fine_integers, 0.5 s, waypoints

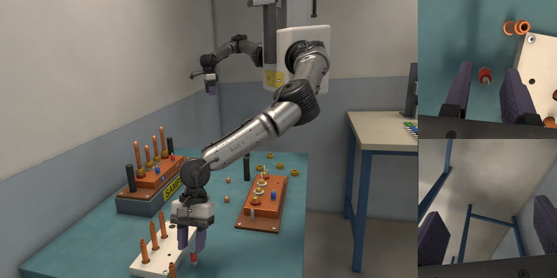R 309 -398 278, 0 0 -100, 0 -100 0, 94. L 573 647 71, 17 30 -94, 87 -50 0, 33. Base. Camera 605 1237 519, -15 -94 -30, -98 18 -8
30870,-39820,27807,-31413,1,-2,9400,57338,64689,7105,-25339,-14713,-4497,3350,0,0,0

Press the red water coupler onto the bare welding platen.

30857,-39875,27827,-31417,0,0,9400,57346,64594,3795,-25345,-14706,-4505,173,-11,9,4
